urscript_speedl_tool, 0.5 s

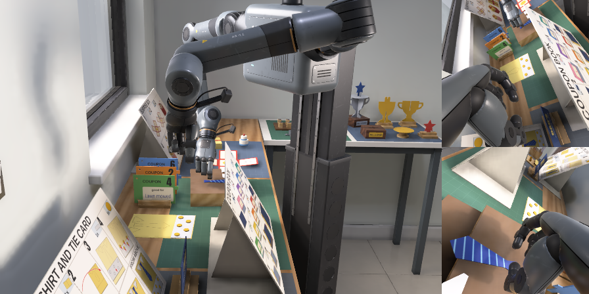R -34 646 1570, 0 100 1, -15 1 -99, 11, tips 17 27 107, 26 65 109, 6 44 75, -13 40 66. L -69 384 1015, 5 98 -20, 22 -21 -95, 10, tips 17 -28 107, 26 -65 109, 6 -44 74, -13 -40 67. Base. Camera 717, 0 32 95, 100 -1 0

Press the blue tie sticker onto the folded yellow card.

speedl(in_tool([-0.001, -0.004, 0.049, -0.02, 0.01, 0.03]), a=5) # right
rq_move(226) # right
set_thumb([0.000, 0.000, 0.000]) # right
set_index([0.000, 0.000, 0.000]) # right
set_middle([0.000, 0.000, 0.000]) # right
set_ring([0.000, 0.000, 0.000]) # right
speedl(in_tool([0.000, 0.000, 0.000, 0.00, 0.00, 0.00]), a=5) # left
rq_move(227) # left
set_thumb([0.000, 0.000, 0.000]) # left
set_index([0.000, 0.000, 0.000]) # left
set_middle([0.000, 0.000, 0.000]) # left
set_ring([0.000, 0.000, 0.000]) # left
set_base([0.000, 0.000, 0.000])
